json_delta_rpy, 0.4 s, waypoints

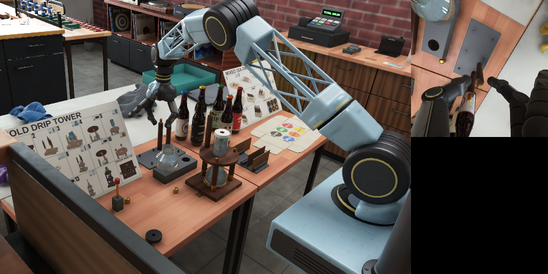R 900 -79 139, 0 0 -100, 91 41 0, 34, tips 0 -30 176, 30 123 159, 0 27 178, -30 125 157. Base. Camera -95 791 772, 58 -67 -46, -72 -69 10

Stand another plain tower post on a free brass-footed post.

{"arm": {"position": {"x": 0.7, "y": 0.6, "z": -10.9}, "rotation": {"roll": 0.0, "pitch": -0.2, "yaw": 0.0}, "grip": 0.12, "thumb": {"thumb_x": 0.0, "thumb_y": 8.4, "thumb_z": 0.0}, "index": {"index_x": 0.0, "index_y": 2.7, "index_z": -2.6}, "middle": {"middle_x": 0.0, "middle_y": -8.4, "middle_z": 0.0}, "ring": {"ring_x": 0.0, "ring_y": 0.1, "ring_z": 0.0}}, "base": {"forward": -0.2, "left": 0.0, "turn_left": 0.0}}
